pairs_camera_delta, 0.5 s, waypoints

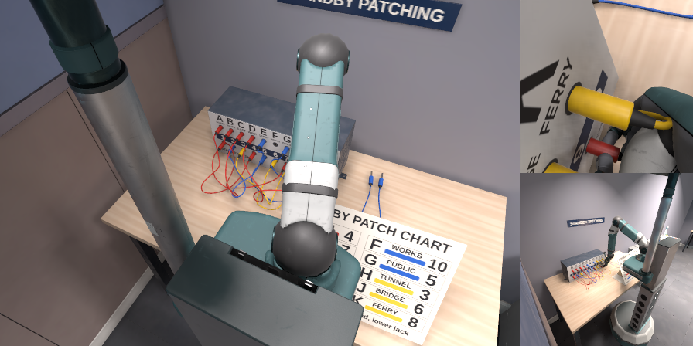R 159 9 1183, -31 -22 93, 60 71 37, 1, tips 15 34 106, 18 57 109, 7 45 64. Base. Camera 963, -5 -65 -76

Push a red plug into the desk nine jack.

position x=-2 y=+2 z=-9 rotation rx=+0.0 ry=-0.3 rz=-0.3 grip=+18 thumb thumb_x=+2 thumb_y=-11 thumb_z=+1 index index_x=-2 index_y=+14 index_z=-3 middle middle_x=-1 middle_y=-2 middle_z=+10 | base forward=+0 left=+0 turn_left=-0.1
